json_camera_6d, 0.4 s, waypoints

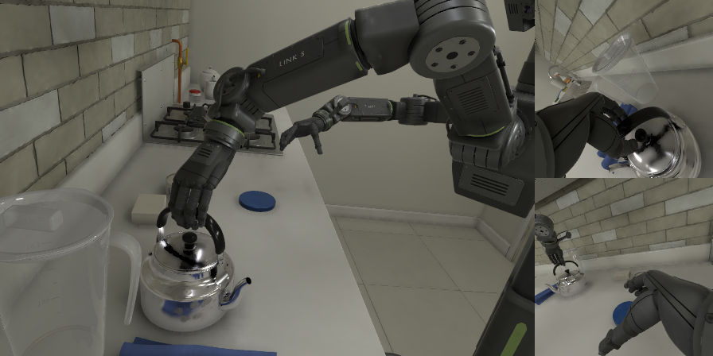R 94 -83 990, -12 85 -52, -98 -20 -9, 81, tips 13 -10 103, 18 89 104, 3 90 105, -11 90 102, -24 88 86. L -117 57 571, -12 91 40, 47 -30 83, 30, tips 12 -18 104, 18 -60 105, 3 -61 105, -10 -61 102, -23 -62 92. Camera 1366, 12 -91 -40
{"right": {"position": [0.094, -0.083, 0.990], "rotation": [0.182, -0.493, -0.851, -0.976, -0.199, -0.094], "gripper": 0.081, "thumb": [0.013, -0.010, 0.103], "index": [0.018, 0.089, 0.104], "middle": [0.003, 0.090, 0.105], "ring": [-0.011, 0.090, 0.102], "little": [-0.024, 0.088, 0.086]}, "left": {"position": [-0.117, 0.057, 0.571], "rotation": [-0.877, -0.286, 0.386, 0.465, -0.302, 0.832], "gripper": 0.030, "thumb": [0.012, -0.018, 0.104], "index": [0.018, -0.060, 0.105], "middle": [0.003, -0.061, 0.105], "ring": [-0.010, -0.061, 0.102], "little": [-0.023, -0.062, 0.092]}}

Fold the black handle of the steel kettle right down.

{"right": {"position": [0.094, -0.083, 0.990], "rotation": [0.182, -0.493, -0.851, -0.976, -0.199, -0.094], "gripper": 0.081, "thumb": [0.013, -0.010, 0.103], "index": [0.018, 0.089, 0.104], "middle": [0.003, 0.090, 0.105], "ring": [-0.011, 0.090, 0.102], "little": [-0.024, 0.088, 0.086]}, "left": {"position": [-0.117, 0.058, 0.570], "rotation": [-0.876, -0.287, 0.387, 0.466, -0.302, 0.832], "gripper": 0.018, "thumb": [0.012, -0.024, 0.104], "index": [0.018, -0.052, 0.105], "middle": [0.003, -0.055, 0.105], "ring": [-0.010, -0.053, 0.102], "little": [-0.023, -0.055, 0.092]}}
